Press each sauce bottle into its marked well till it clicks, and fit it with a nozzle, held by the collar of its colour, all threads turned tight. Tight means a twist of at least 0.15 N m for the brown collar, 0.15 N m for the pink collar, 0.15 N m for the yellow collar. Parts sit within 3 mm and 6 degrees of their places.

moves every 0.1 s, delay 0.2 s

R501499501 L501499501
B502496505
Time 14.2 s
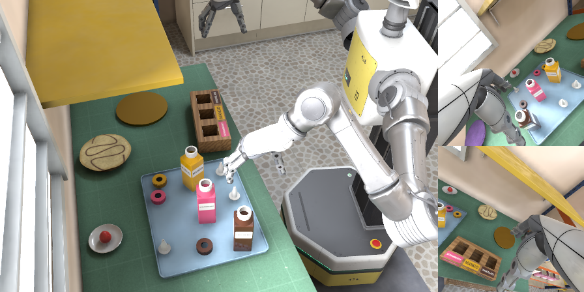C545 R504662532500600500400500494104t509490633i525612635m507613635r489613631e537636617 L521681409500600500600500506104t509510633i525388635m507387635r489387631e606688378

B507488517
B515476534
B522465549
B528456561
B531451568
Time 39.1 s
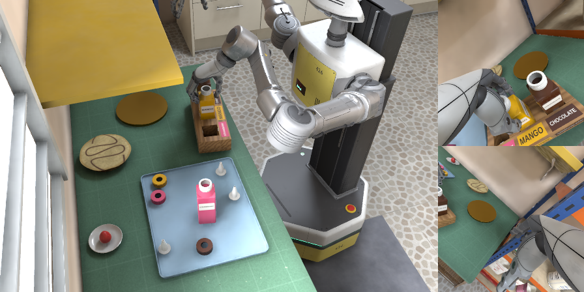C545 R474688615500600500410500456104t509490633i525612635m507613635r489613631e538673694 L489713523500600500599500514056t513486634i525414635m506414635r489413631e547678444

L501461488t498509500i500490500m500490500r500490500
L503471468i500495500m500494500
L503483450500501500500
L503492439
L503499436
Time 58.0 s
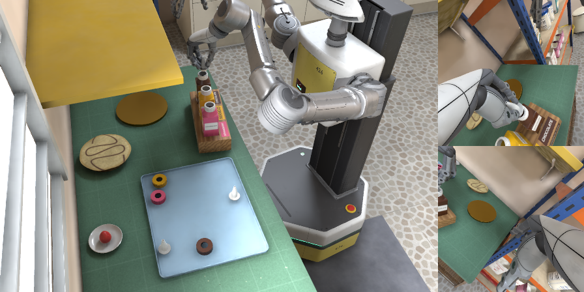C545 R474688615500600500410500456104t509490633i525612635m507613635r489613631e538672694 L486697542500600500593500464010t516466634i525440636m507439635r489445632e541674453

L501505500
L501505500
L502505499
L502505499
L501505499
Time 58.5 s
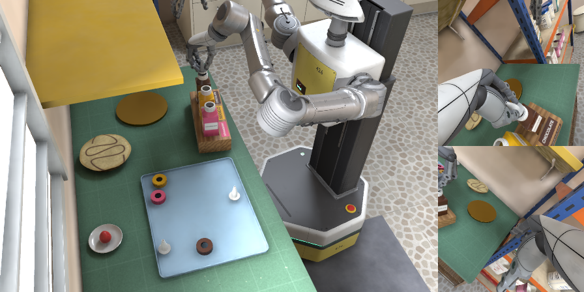C545 R474688615500600500410500456104t509490633i525612635m507613635r489613631e538672694 L485700542500600500593500464010t516466634i525440636m507439635r489445632e541676453

L501504500
hold
L502501500
Lt500494499
Lt500495499m500501499
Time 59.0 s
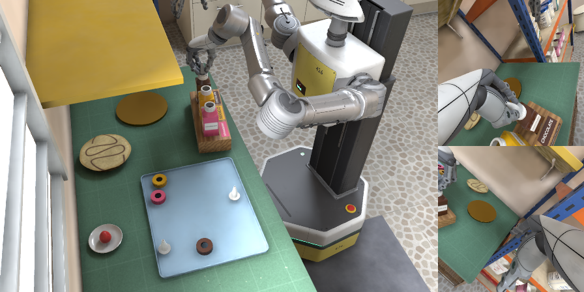C545 R474688615500600500410500456104t509490633i525612635m507613635r489613631e538672694 L485702542500600500593500464010t516466634i525440636m507440635r489445632e541677453

Lt500494499
Lt500493498
L501499499t500495499i499503499m500501500
Lt500499500i500501500m500501500
L501498500t500501500i500499500m500499500r500499500
L502497500t500501500
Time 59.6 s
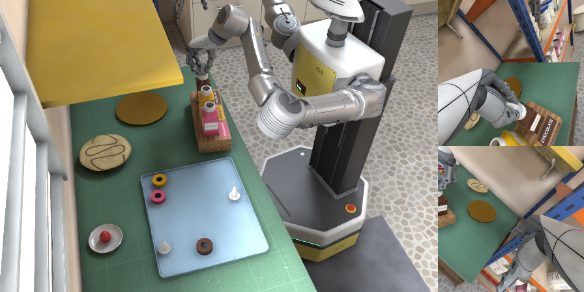C545 R474688615500600500410500456104t509490633i525612635m507613635r489613631e538672694 L485702542500600500593500464011t516466634i525439636m507439635r489445632e541677452

L502494499t500501500i500499500m500498500r500498500
L502488499501498500500t500501500i500499500r500498500
L501480499501495500500t499504500i500496500m500496500r500495500
L501472500500493501500t499507500i500490500m500491501r500490500
L502471495500492501500t499509500i500487500m500488501r500489499
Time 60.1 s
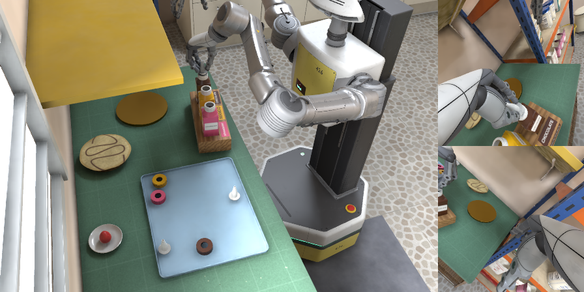C545 R474688615500600500410500456104t509490633i525612635m507613635r489613631e538672694 L485698542500600501594500467016t515469634i525437636m507437635r489442632e541674453

L503479482500491500500t499509500i500486500m500487501r500485500e511484495
L503489467500491500500t498510500i500488500m500488500r500483500
L503498455500492500500t498510500i500489500m500488500r500483500
L503505447500492500500t498511500i500489500m500489500r500485500
L503509443500492500500t498510500i499490500m500490500r500489500
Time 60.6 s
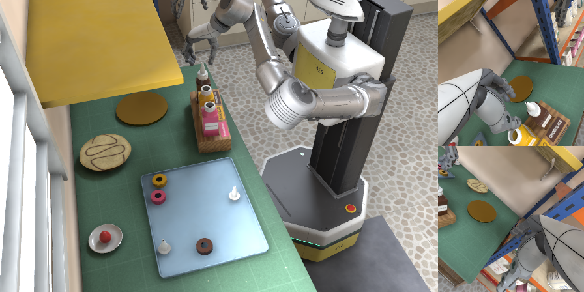C545 R474688615500600500410500456104t509490633i525612635m507613635r489613631e538672694 L486689530499600501598501482049t513483635i525417636m507418636r489418631e548668448

L504512440499491500500t499506500r500493500
L504514439499491500500t500502499
L504516438500492499500t500499500
L503517438500492499500t500499500
L503517439499491500500t500499500
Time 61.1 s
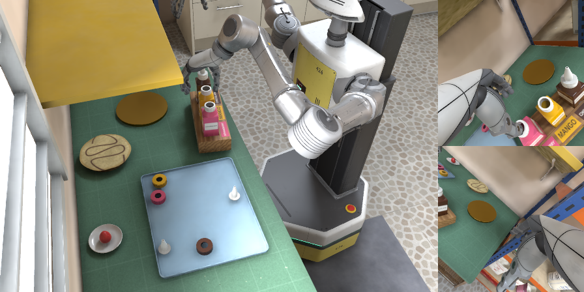C545 R474688615500600500410500456104t509490633i525612635m507613635r489613631e539672694 L486696499499600501600501497068t512492634i524408636m507408636r489407631e563677430

L504518440499491500500e533514477
L504519440500491500500e533515479
L504520439500492500500e531515482
L503521439499492500500e528515485
L503521439499491500500e527514487
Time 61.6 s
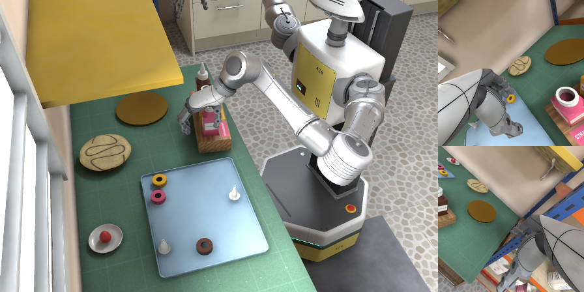C545 R474688615500600500410500456104t509490633i525612635m507613635r489613631e539672694 L487706467500600501599500513067t512491634i524408636m507408636r489407631e580685417

L503521440500491500500e526513489
L504521440500491500500
L504522440499491500500
L503522440499491501500
L503523442500492501500
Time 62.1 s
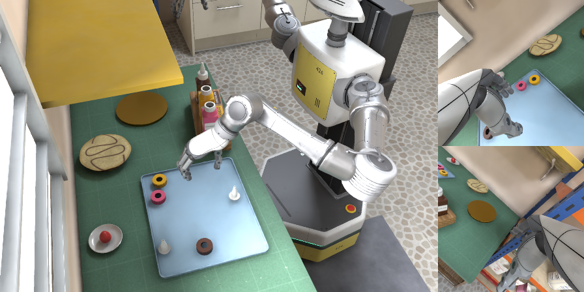C545 R474688615500600500410500456104t509490633i525612635m507613635r489613631e539673694 L488718435500600501596500528067t512491634i524408636m507408636r489407631e593692412

L504522443499492500500
L503521447499491500500
L502519452499491501500
L502516459500492501500
L502512470499494500500e499502500
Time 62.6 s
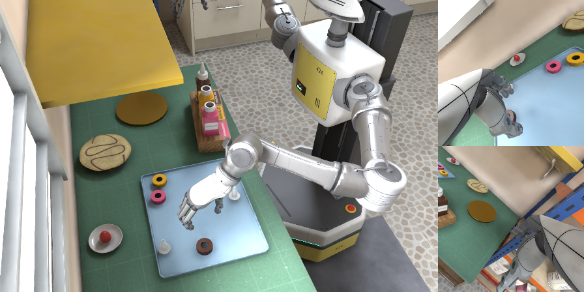C545 R474688615500600500410500456104t509490633i525612635m507613635r489613631e539673694 L488729406500600501591500542067t512491634i524408636m507408636r489407631e599698409

L502507481499496500500e499501500
L501502492
hold
hold
hold
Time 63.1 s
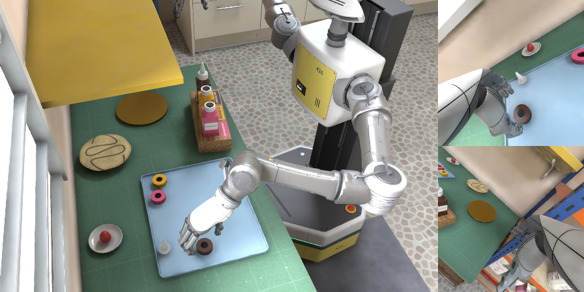C545 R475688615500600500410500456104t509490633i525612635m507613635r489613631e539672694 L488733397500600500588500548067t512491634i524408636m507408636r489407631e599699409

hold
hold
L501499501
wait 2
L501503500m500501500r500501500
L502508500t501496500i500503500m500505500r500505500
L502513501i500504500
L502514501t501496500m500505500r500505500
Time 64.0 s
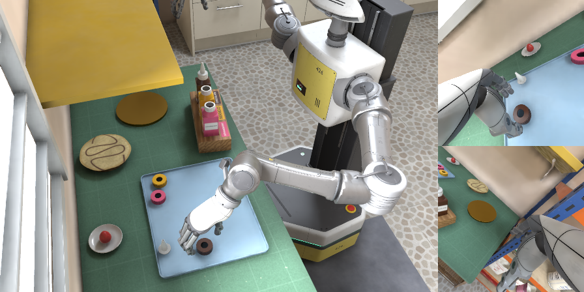C545 R474688615500600500410500456104t509490633i525612635m507613635r489613631e539672694 L488734397500600500588500548066t512491634i524408636m507408636r489407631e599700409

L502515501t501496500i500504500m500506500r500505500
L502515500t501496500i500504500m500506500r500505500
L501511500t501496500i500505500m500506500r500505500
L501507500t501496500i500505500m500506500r500505500
L501503500t501496500i500505500m500506500r500505500
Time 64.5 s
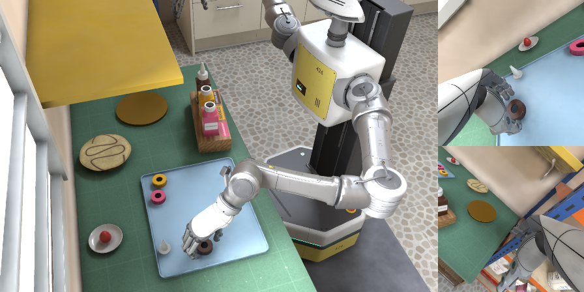C545 R474688615500600500410500456104t509490633i525612635m507613635r489613631e539672694 L489742397500600500588500548052t513484634i524414636m507418636r489416631e601703409

Lt501496500i500506500m500506500r500505500
Lt501496500i501506500m500506500r500505500
L501499501t500501500i501506500m500501500r500505500
Li500506500r500505500
Li500506500r500505500
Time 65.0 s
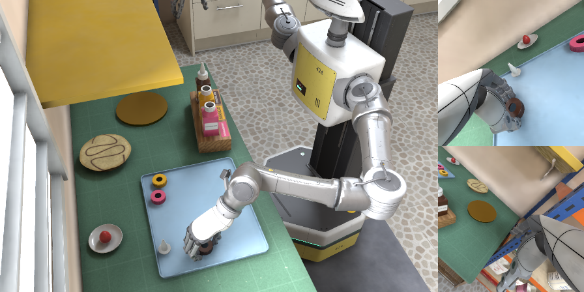C545 R474688615500600500410500456104t509490633i525612635m507613635r489613631e539672694 L489744397500600500588500548040t513480634i525423636m507425636r489424631e601704409

Lt500497500i500502500m500502499r500505500
Lt501491499i500502499m500503499r500504500
L501498500t501486498i499504498m499504498
L501493500t501490498m499504499
L501486500t500493499
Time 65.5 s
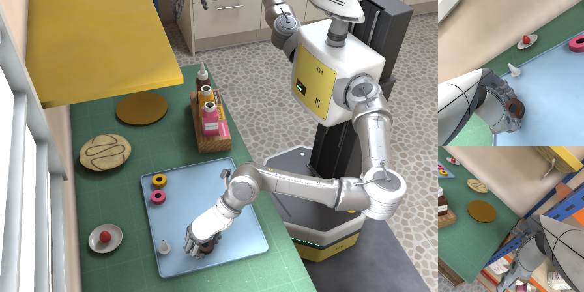C545 R474688615500600500410500456104t509490633i525612635m507613635r489613631e539672694 L489744397500600500588500548039t513481634i525426636m507425636r489431631e601704409

L501476500t500494499i500504499m500503499
L501468504t500494499
L500464520500499500500t500495500i500503500
L499465539500498499500t500495500m500502500e492484503
L498467552500497499500t500495500e488484504
